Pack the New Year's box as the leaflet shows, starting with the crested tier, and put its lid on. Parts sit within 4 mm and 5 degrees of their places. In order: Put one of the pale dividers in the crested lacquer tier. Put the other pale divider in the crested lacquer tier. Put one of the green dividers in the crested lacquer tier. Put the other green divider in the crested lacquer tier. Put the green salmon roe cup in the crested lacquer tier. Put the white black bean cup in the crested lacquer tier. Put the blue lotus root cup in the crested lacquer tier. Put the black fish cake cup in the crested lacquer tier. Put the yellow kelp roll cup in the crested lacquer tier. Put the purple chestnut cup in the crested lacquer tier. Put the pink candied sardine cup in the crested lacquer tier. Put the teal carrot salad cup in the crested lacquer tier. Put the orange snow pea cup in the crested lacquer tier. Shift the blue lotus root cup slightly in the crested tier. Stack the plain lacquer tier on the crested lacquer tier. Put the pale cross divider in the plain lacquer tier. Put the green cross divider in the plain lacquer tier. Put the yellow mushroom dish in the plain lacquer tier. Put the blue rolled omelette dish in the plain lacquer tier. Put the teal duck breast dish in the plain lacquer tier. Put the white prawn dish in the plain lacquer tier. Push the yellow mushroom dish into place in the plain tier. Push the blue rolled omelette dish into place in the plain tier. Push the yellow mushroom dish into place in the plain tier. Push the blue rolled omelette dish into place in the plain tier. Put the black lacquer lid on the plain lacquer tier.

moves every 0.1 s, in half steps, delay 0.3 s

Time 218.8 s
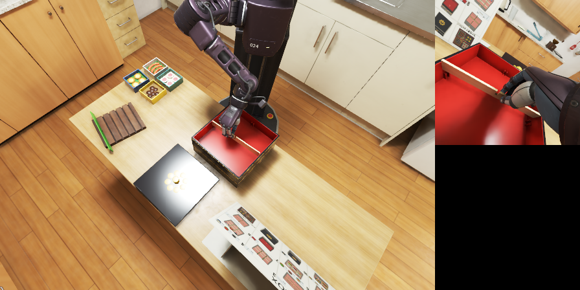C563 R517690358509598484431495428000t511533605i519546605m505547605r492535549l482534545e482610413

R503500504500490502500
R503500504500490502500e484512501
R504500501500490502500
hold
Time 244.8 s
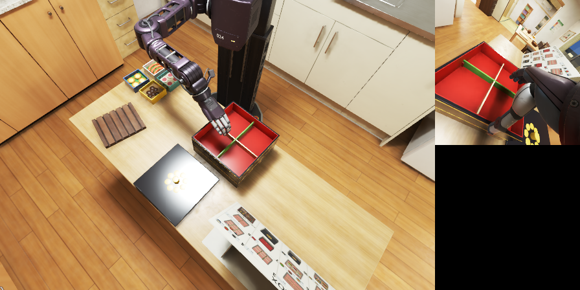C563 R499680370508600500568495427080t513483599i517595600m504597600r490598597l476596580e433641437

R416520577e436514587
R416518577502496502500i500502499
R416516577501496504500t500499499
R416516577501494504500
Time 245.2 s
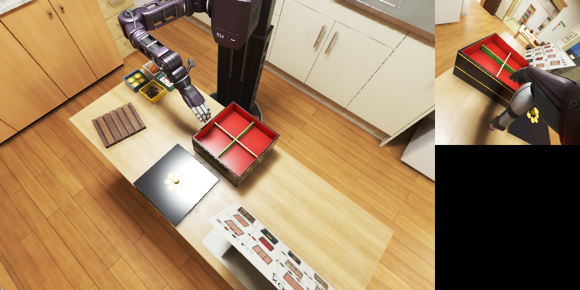C563 R481684385506600500571496429080t513483600i517596600m504597601r490598597l476596580e417643454

R416516577501494504500
R415516575
R415518575501496504500e480506600
R417518574501496504500e487502597
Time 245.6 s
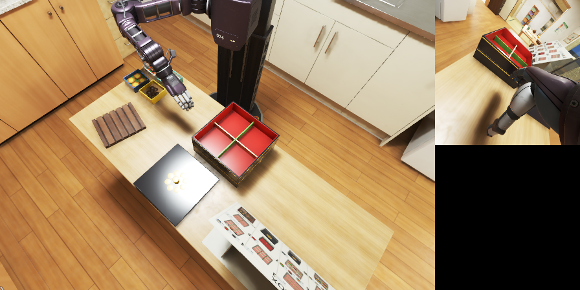C563 R462687401504600500573497432080t513481599i517597600m504598601r490598597l476596580e408647475

R419520574501496504500e493500595
R423522571500496502500
R427528564500496502500
R438534554501496504500
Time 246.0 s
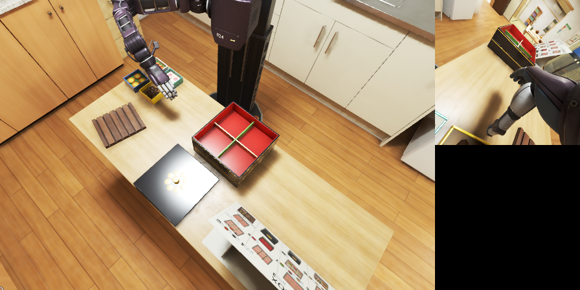C563 R444691416502600499575498434080t513481599i517597600m504598601r490598597l476596580e404648495

R459540537
R478538521
R493524507
hold
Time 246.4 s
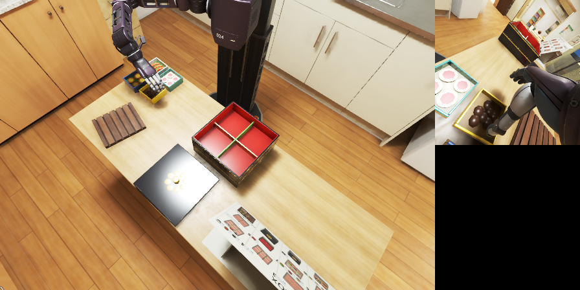C563 R429697429500600499577499436080t513481599i517597600m504598601r490598597l476596580e405649508

hold
hold
hold
hold
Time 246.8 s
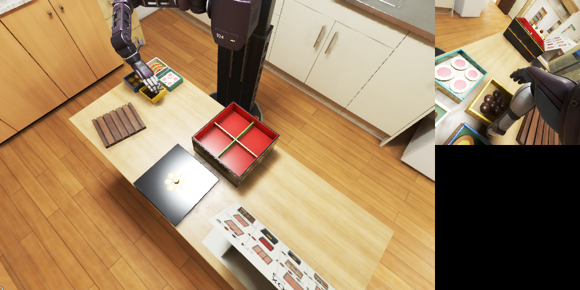C563 R427701430500600500577500436080t513481599i517597600m504598601r490598597l476596580e405650509

R502498498
hold
hold
R502500500
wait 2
R502512500
R502528500
R502538500
R502540500
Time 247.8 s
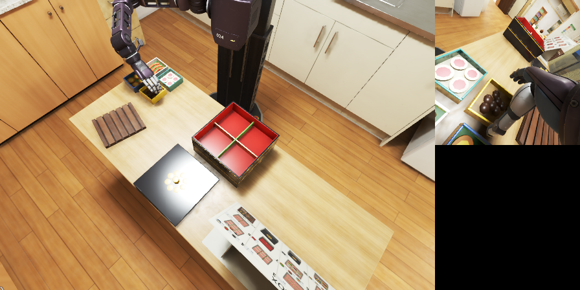C563 R427702430500600500577500436080t513481599i517597600m504598601r490598597l476596580e405650508

R502538500
R502530500
R502518500
hold
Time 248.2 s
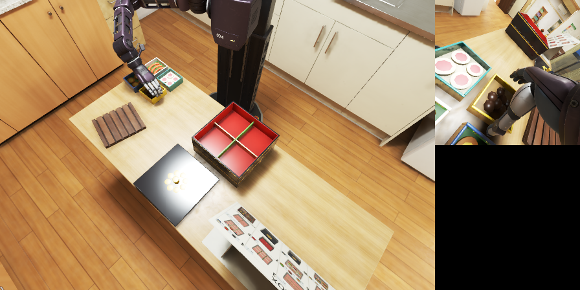C563 R427710430500600500577500436080t513481599i517597600m504598601r490598597l476596580e405652507

hold
hold
Rt500505503i500494503m500495503r500495503l500496503
hold
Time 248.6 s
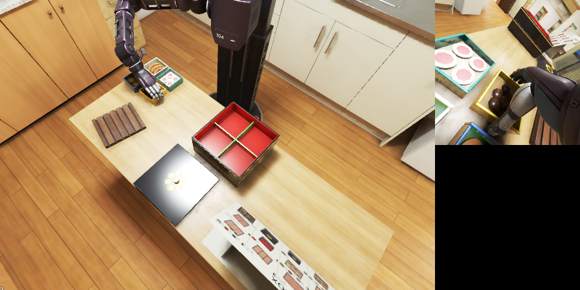C563 R427713430500600500577500436080t513481599i517597600m504598601r490598597l476596580e405653507

Ri500495503m500495503r500495503l500496503
Rt500505502i500496502m500495502r500495502l500496503
Rt500505502i500496502m500495502r500495502l500496503
Rt500501500i501500500m500495501r500495501l500495503
Rm500496501r500496501l500496503
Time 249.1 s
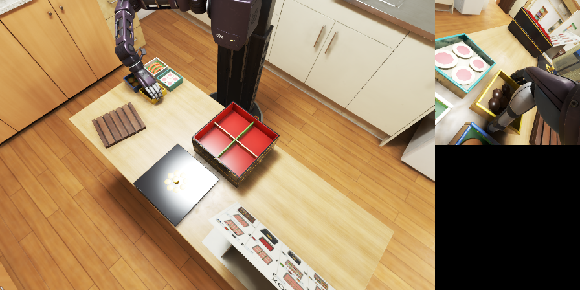C563 R427713430500600500577500436080t513486602i517592603m504592604r490592601l476591584e405653507

Rt500504501i500497501m500499500r500495500l500496502
Rt500514504i500493503m500497501r500499500
Rt500522505i499490503m500495501r500498500
R502490500t500524504i500489503m500494501r500497501l500502499
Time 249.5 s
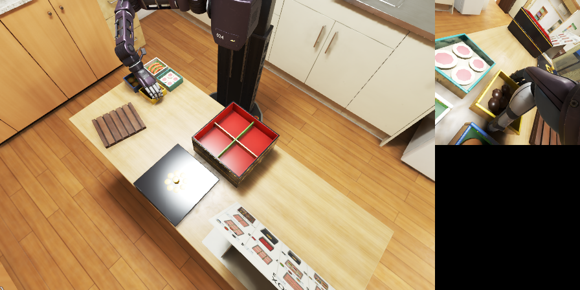C563 R427713430500600500577500436080t513486602i518591603m504588605r490587602l476585587e405653507

R502474500i500488503m500493501r500496501
R502450498r500495501
R504430499t499521503
R504428499
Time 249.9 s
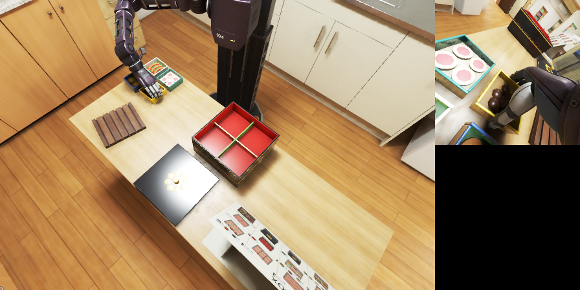C563 R427711430500600500577500436080t513490603i518590603m503589605r490589602l477582589e405652507

R502438500
R502460500
R502482500
hold
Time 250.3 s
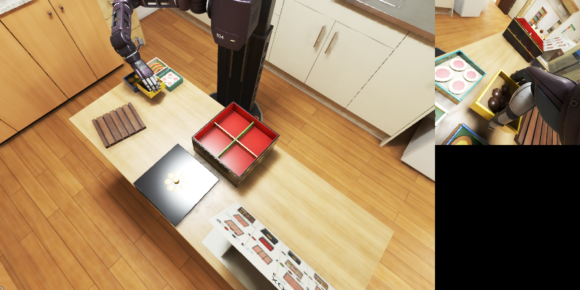C563 R427697430500600500577500436080t513490603i518591603m503589605r489589602l477583588e405649509

Rt498521503
hold
B500501500
B497507495
Rt497520503r501494502 B491517487
